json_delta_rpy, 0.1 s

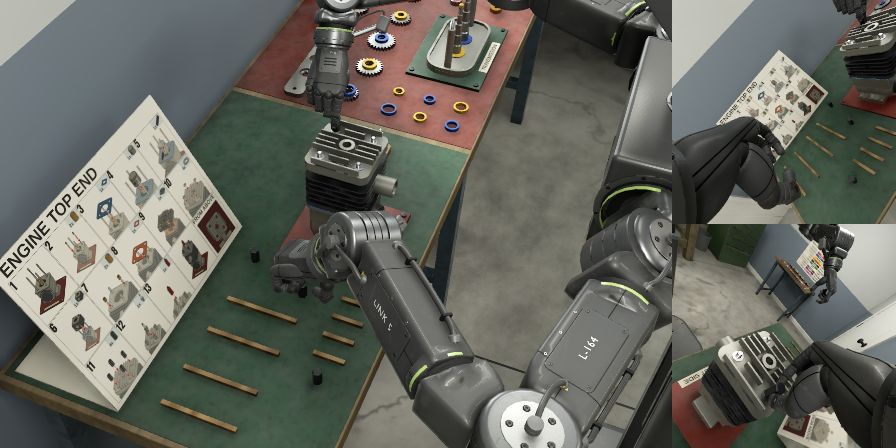R 567 -83 1045, 0 4 -100, -25 97 4, 7, tips 13 25 104, 13 51 105, 6 38 54, -9 36 48, -19 35 44. L 453 290 1072, 0 0 -100, -97 26 0, 11, tips 14 -23 91, 14 -56 92, 5 -36 62, -8 -34 55, -18 -33 50. Base. Camera 150 930 1954, 26 -63 -73, -92 -38 1

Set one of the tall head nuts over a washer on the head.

{"right": {"grip": 0.11, "thumb": {"thumb_x": -4.1, "thumb_y": 1.2, "thumb_z": 0.0}, "index": {"index_x": 3.7, "index_y": -1.6, "index_z": -0.1}}}
